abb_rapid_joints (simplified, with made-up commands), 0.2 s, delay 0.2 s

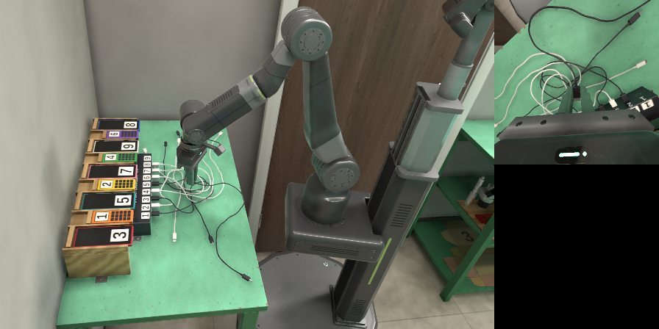R joints -14 30 99 0 51 29, 485 37 85, 0 0 -100, 25 97 0, 13. Torso joints 357. Camera 335 990 895, -1 -79 -61, -99 -7 11
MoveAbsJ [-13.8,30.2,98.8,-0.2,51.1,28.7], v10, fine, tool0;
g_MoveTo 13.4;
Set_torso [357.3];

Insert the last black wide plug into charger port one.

MoveAbsJ [-25.7,35.0,92.6,0.4,52.4,16.3], v300, fine, tool0;
g_MoveTo 0.5;
